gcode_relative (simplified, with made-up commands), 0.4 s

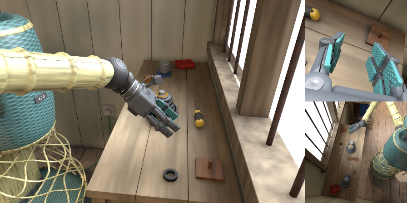R 720 -43 113, 68 21 -70, 30 -96 0, 54. Camera 856 -630 521, -27 83 -49, 95 31 0

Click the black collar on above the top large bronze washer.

G91 G1 X29.6 Y-78.8 Z-32.0 A0.0 B-0.1 C-8.2 S53.1
